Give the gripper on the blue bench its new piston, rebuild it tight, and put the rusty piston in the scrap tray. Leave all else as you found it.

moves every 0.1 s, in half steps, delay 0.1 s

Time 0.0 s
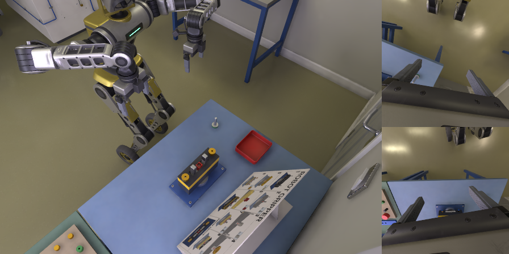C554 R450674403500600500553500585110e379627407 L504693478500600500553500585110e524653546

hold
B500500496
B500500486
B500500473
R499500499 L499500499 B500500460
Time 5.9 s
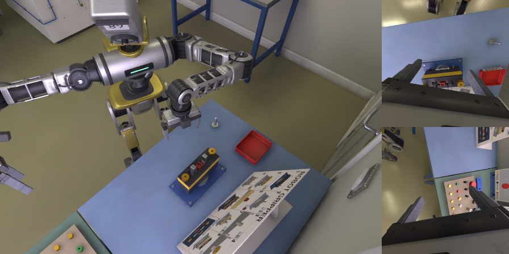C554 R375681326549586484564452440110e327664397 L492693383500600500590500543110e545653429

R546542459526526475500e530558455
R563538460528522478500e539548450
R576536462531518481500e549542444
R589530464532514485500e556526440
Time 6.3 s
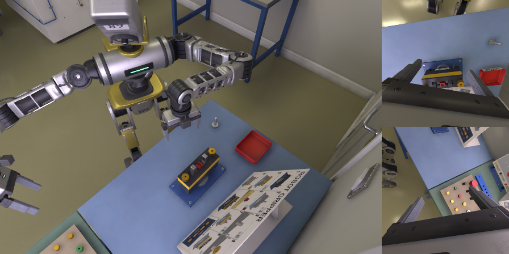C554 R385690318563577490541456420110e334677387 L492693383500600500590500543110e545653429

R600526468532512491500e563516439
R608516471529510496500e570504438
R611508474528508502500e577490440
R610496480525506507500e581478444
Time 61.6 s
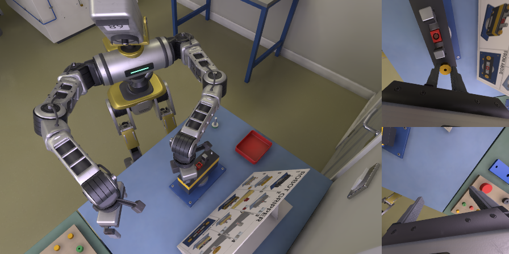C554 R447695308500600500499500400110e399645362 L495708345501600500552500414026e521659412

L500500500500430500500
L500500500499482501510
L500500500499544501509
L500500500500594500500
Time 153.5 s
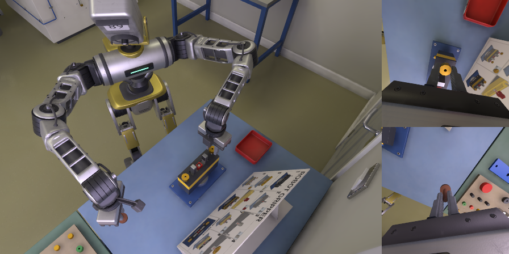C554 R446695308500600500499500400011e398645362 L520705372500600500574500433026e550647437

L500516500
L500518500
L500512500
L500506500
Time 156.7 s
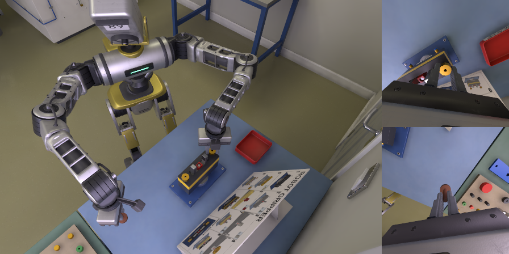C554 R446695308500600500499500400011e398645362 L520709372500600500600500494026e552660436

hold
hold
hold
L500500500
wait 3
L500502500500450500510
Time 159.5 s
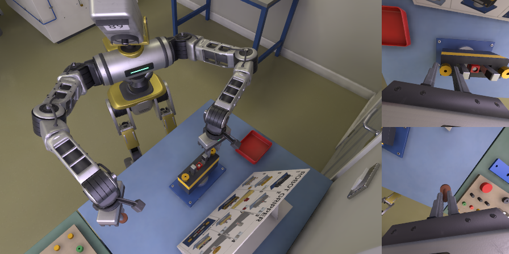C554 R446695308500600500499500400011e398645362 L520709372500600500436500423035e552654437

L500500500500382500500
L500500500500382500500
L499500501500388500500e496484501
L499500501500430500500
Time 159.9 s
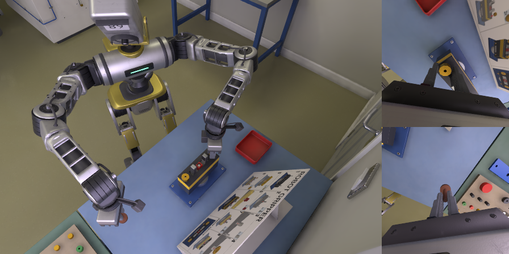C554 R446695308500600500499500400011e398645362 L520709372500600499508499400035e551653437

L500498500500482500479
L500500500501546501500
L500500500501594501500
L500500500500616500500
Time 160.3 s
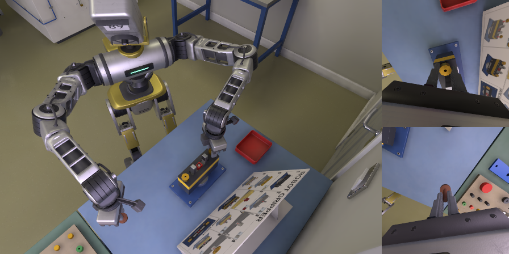C554 R446695308500600500499500400011e398645362 L520709372500600500514500401027e551652437

L500500500500620500500
L500500500500620500500
L500500500500620500500
L500502500500620500500e501502501
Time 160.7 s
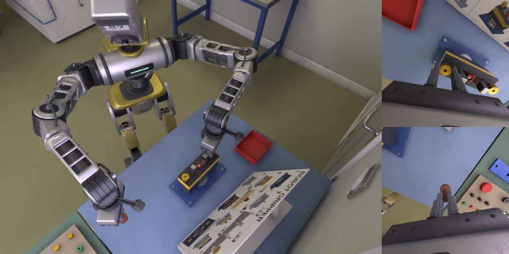C554 R446695308500600500499500400011e398645362 L520709372500600500432500427027e552655437

L500502500500620500500
L500502500500620500500
L500502500500620500500
L500502500500620500500
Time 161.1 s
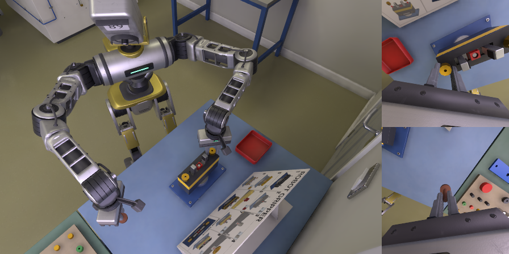C554 R446695308500600500499500400011e398645362 L520709372500600500400500507027e552656437

L500500500500620500500
L500500500500620500500
L500502500500620500500
L500502500500620500500
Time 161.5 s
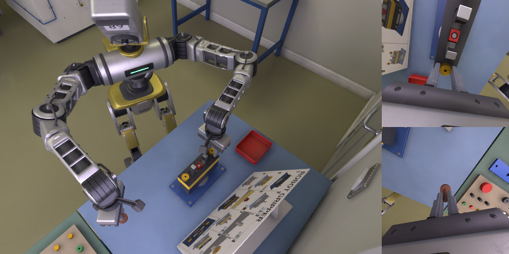C554 R446695308500600500499500400011e398645362 L520709372500600500443500582027e552659436

L500502500500620500500e501502501
L500502500500620500500
L500500500500620500500
L500500500500620500500
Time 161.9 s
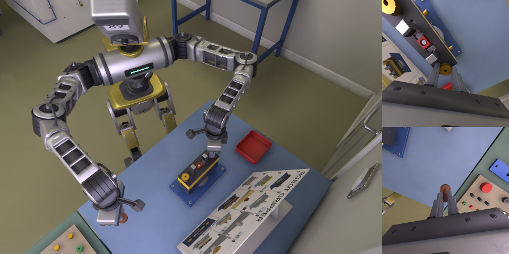C554 R446695308500600500499500400011e398645362 L520709372500600500518500598027e552659436

L500500500500620500500
L500502500500620500500
L500502500500620500500
L500502500500620500500e500500500
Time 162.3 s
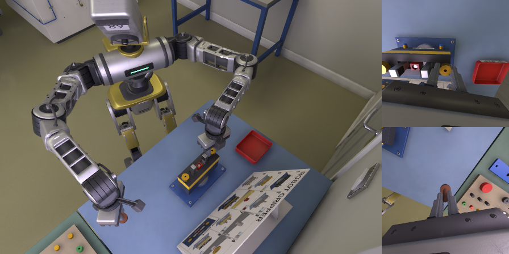C554 R446695308500600500499500400011e398645362 L520709372500600500588500547027e552661436

L500502500500612500500
L500502500500570500500
L500500500500518500510
L500500500500454500508
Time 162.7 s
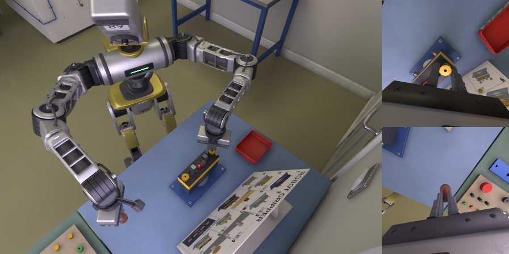C554 R446695308500600500499500400011e398645362 L520709372500600500597500475027e552661436

L500500500500404500500
L500500500500384500500
L500500500500382500500
L500500500500380500500e500488503
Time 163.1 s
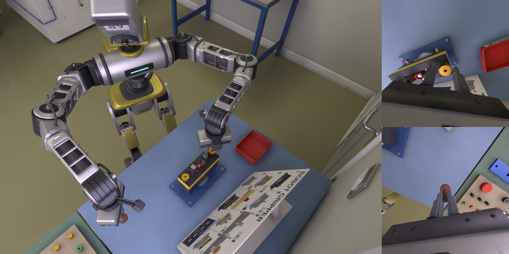C554 R446695308500600500499500400011e398645362 L520709372500600500591500541037e552661436

L500500500499380501500
L500500500500380500500
L501500501500380500500
L500500500500380500500
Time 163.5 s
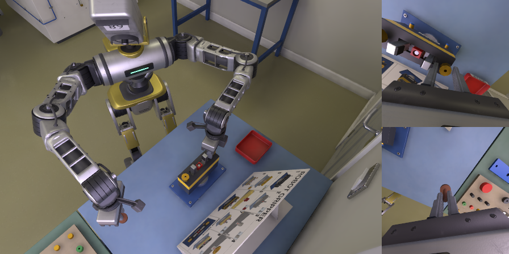C554 R446695308500600500499500400011e398645362 L520710372500600500535500594035e552659436

L500500500500380500500
L500500500500380500500
L500500500500380500500
L500500500500380500500e499486501
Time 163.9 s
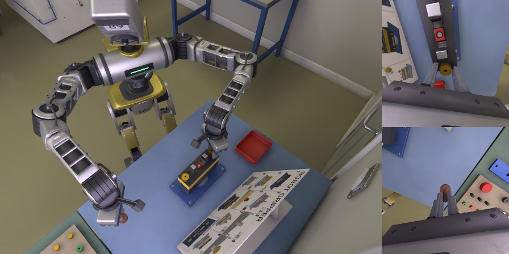C554 R446695308500600500499500400011e398645362 L520710372500600500449500586035e552659436

L500500500499380499500
L500498500499382499500
L500500500500382500500
L500500500500380500500
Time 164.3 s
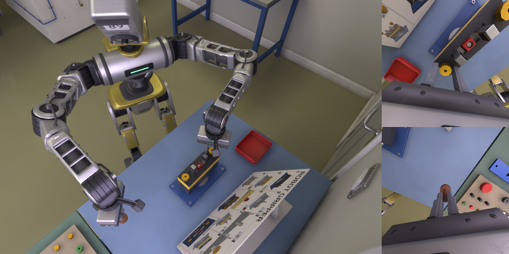C554 R446695308500600500499500400011e398645362 L520709372500600500401500514035e552656437

L500500500500380500500
L499500501499380501500
L500500500500380500500e498484504
L500500500500380500500
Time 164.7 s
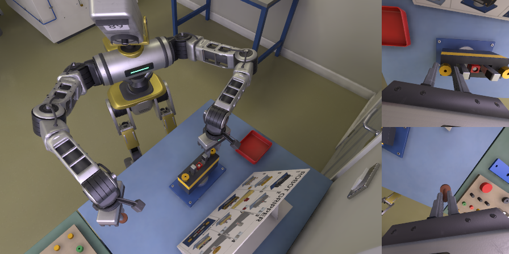C554 R446695308500600500499500400011e398645362 L520709372500600500427500431035e552655437

L500498500500380500500
L499500501500380500500
L500500500500388500500
L500500500500430500500
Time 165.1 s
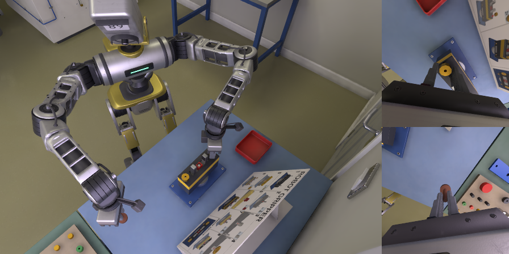C554 R446695308500600500499500400011e398645362 L520710372500600500519500402035e551652437

hold
hold
L500500500500500500500
hold
L500500500500508500479
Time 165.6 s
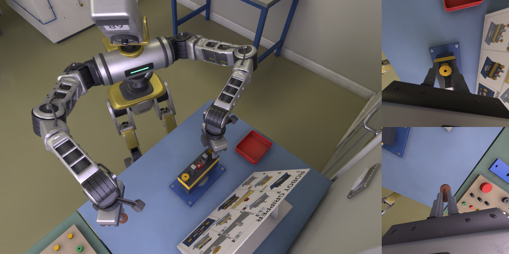C554 R446695308500600500499500400011e398645362 L520709372500600500539500408035e551652437

L500500500500550500500
L500500500500594500500
L500500500500616500500
L500500500500620500500
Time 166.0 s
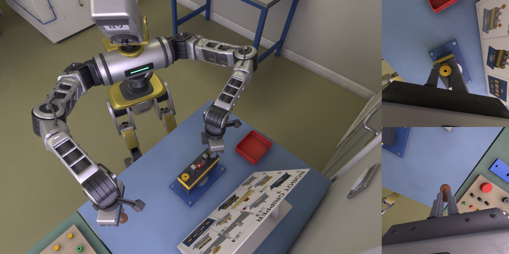C554 R446695308500600500499500400011e398645362 L520709372500600500493500400026e551654437

L500500500500620500500e501502501
L500500500500620500500
L500500500500620500500
L500500500500620500500
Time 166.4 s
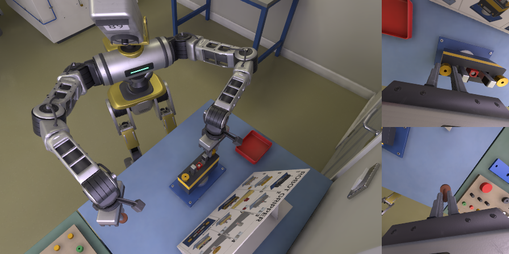C554 R446695308500600500499500400011e398645362 L520710372500600500424500435026e552654437

L500500500500620500500
L500500500500620500500
L501500501500620500500
L501500501500620500500
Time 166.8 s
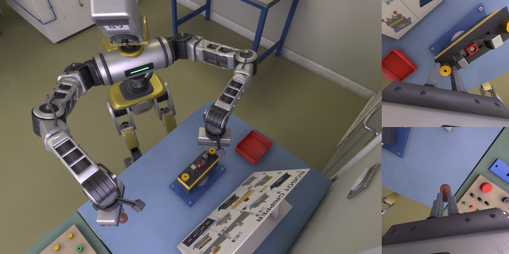C554 R446695308500600500499500400011e398645362 L520710372500600500404500529026e552658437

L500500500500620500500
L500500500500620500500e500500500
L500500500500620500500
L500500500500620500500
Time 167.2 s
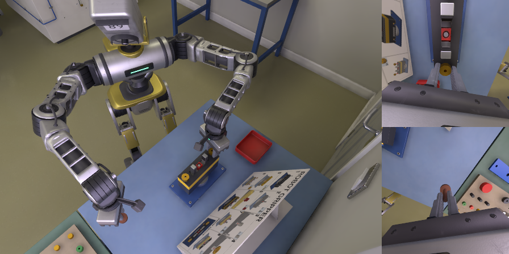C554 R446695308500600500499500400011e398645362 L520710372500600500463500593026e552658436

L501500501500620500500
L501500501500620500500
L500500500500620500500
L500500500500620500500
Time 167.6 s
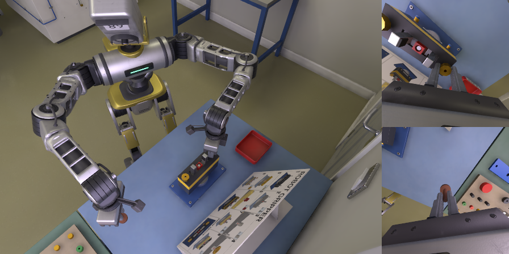C554 R446695308500600500499500400011e398645362 L520710372500600500540500592026e552660436

L500500500500620500500
L500500500500620500500
L500500500500620500500e500500500
L500500500500612500500
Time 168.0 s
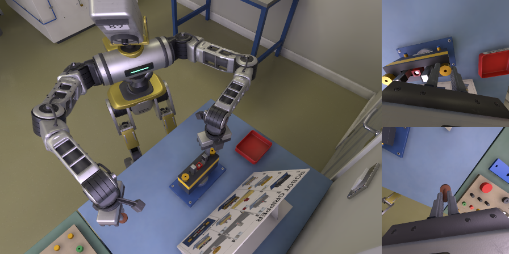C554 R446695308500600500499500400011e398645362 L520710372500600500596500526026e552662436

L500500500500570500500
L500500500500516500510
L500500500500454500509
L500500500500406500500
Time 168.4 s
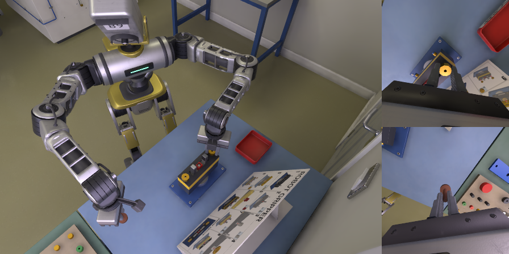C554 R446695308500600500499500400011e398645362 L520710372500600500597500476035e552662436

L500500500500384500500
L500500500500380500500e500490503
L500500500500380500500
L500498500499380501500
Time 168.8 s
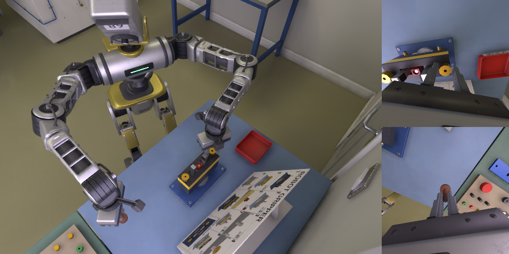C554 R446695308500600500499500400011e398645362 L520710372500600500586500551035e552661436

L500500500499380501500
L500500500500380500500
L500500500500380500500
L500500500500380500500e500488503
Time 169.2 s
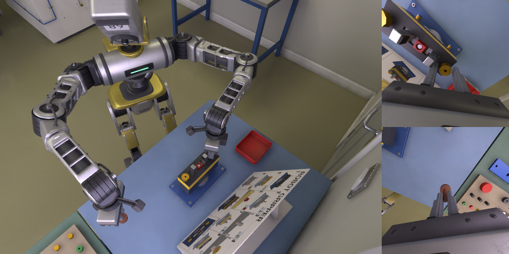C554 R446695308500600500499500400011e398645362 L520710372500600500513500599035e552660436

L501500501500382500500
L500498500500382500500
L500500500500380500500
L500500500500380500500
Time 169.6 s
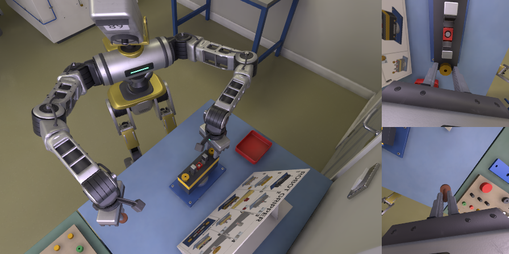C554 R446695308500600500499500400011e398645362 L520710372500600500431500573035e552658436

L499500501500380500500
L500500500500380500500e499488501
L500500500500380500500
L500500500500380500500
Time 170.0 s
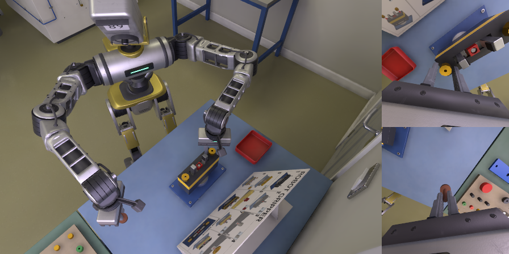C554 R446695308500600500499500400011e398645362 L520710372500600500402500480035e552656437

L500500500500380500500
L500500500500380500500
L500500500500380500500
L499500501500382500500e496482501
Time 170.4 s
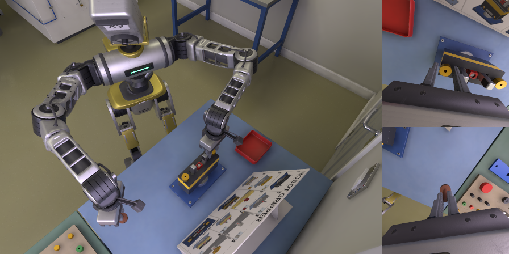C554 R446695308500600500499500400011e398645362 L520710372500600500445500417035e552655437

L499500501500382500500
L500498500500388500500
L500498500500430500500
L500500500500482500479
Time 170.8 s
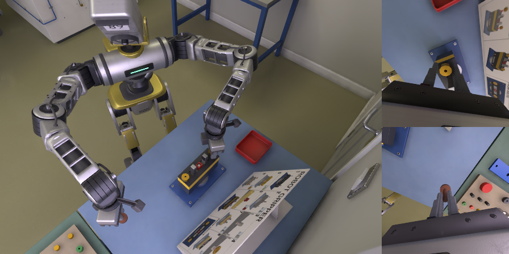C554 R446695308500600500499500400011e398645362 L520710372500600500528500404035e551652437

L500500500500546500500
L500500500500596500500
L500500500500616500500
L500500500500618500500
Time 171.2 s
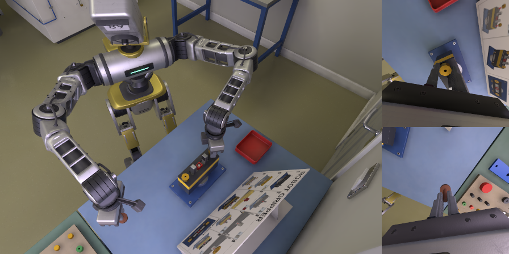C554 R446695308500600500499500400011e398645362 L520710372500600500503500400027e551653437

L500500500500620500500
L500500500500620500500
L500500500500620500500
L500500500500620500500e501502501
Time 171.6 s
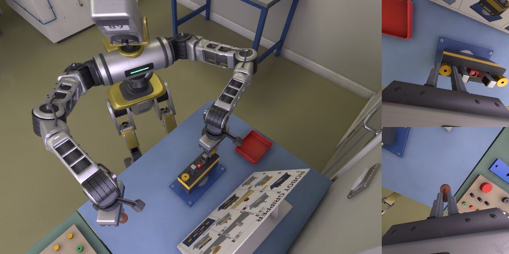C554 R446695308500600500499500400011e398645362 L520710372500600500424500435027e552656437

L500500500500620500500
L500500500500620500500
L500500500500620500500
L500500500499620499500
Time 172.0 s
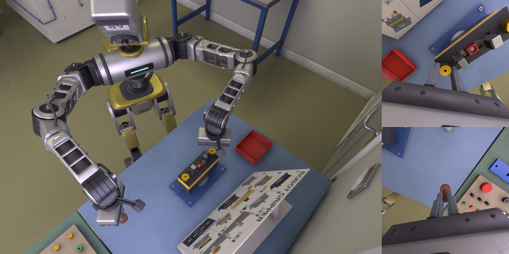C554 R446695308500600500499500400011e398645362 L520710372500600500402500518027e552657437

L500500500499620499500
L500502500500620500500
L500500500500620500500
L500500500500620500500e500500500
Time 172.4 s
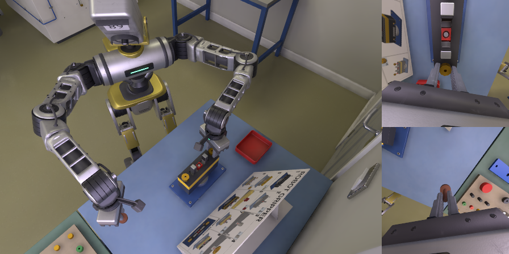C554 R446695308500600500499500400011e398645362 L520710372500600500463500593027e552660436

L500500500500620500500
L500500500500620500500
L500500500500620500500
L500500500500620500500
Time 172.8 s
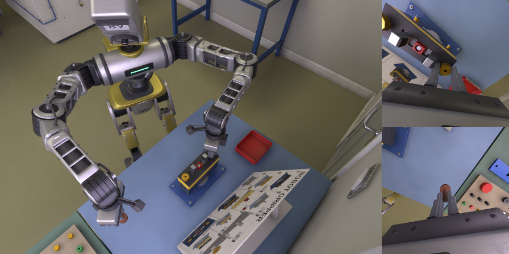C554 R446695308500600500499500400011e398645362 L520710372500600500540500592027e552660436

L500500500500620500500
L500500500500620500500
L500500500500620500500e500502500
L500500500500612500500
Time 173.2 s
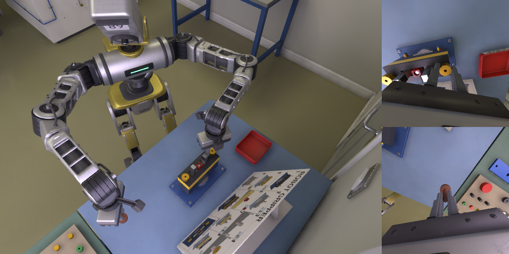C554 R446695308500600500499500400011e398645362 L520710372500600500599500516027e552662436

L500500500500570500500
hold
L500500500500504500500
hold
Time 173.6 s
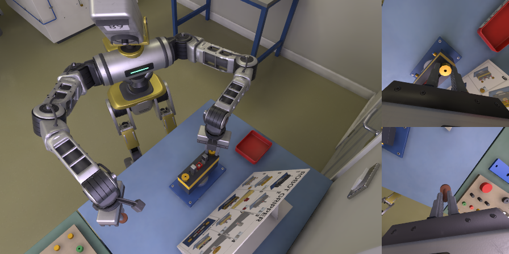C554 R446695308500600500499500400011e398645362 L520710372500600500596500474027e552662436

hold
L500500500500450500510
L500500500500400500508
L500500500500382500500e501490504
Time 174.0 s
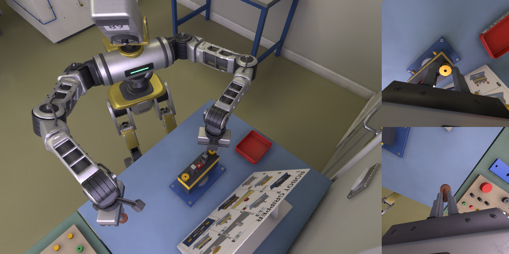C554 R446695308500600500499500400011e398645362 L520710372500600500600500498036e552662436

L500500500500380500500
L500500500500380500500
L500502500500380500500
L500500500500380500500
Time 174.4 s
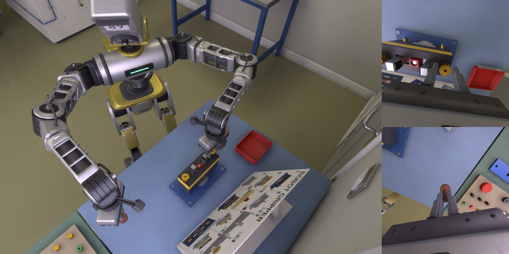C554 R446695308500600500499500400011e398645362 L520710372500600500555500583035e552660436

L500498500500380500500
L500500500499380499500
L500500500499380499500e500488503
L500500500499382501500
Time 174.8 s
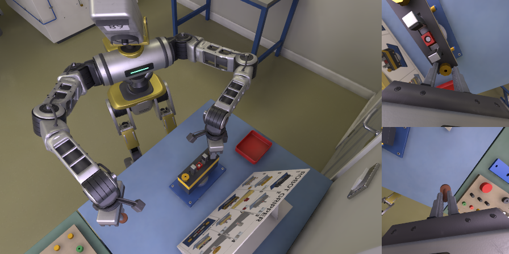C554 R446695308500600500499500400011e398645362 L520710372500600500480500598035e552660436

L500500500499382501500
L501500501500380500500
L500500500500380500500
L500500500500380500500
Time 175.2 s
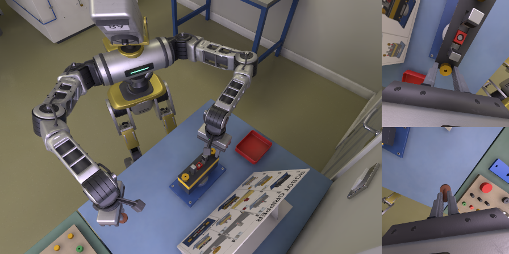C554 R446695308500600500499500400011e398645362 L520710372500600500411500546035e552658437

L500500500500380500500e499488501
L500498500500380500500
L499500501500380500500
L500500500500380500500
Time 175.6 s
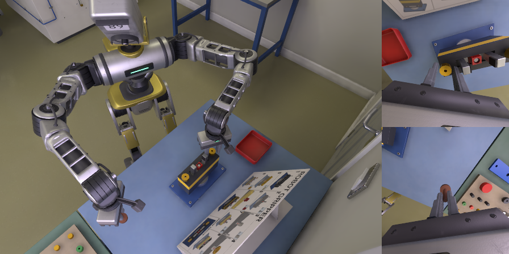C554 R446695308500600500499500400011e398645362 L520710372500600500414500449035e552656437

L500500500500380500500
L500500500500380500500e497488500
L499500501500382500500
L500498500500382500500
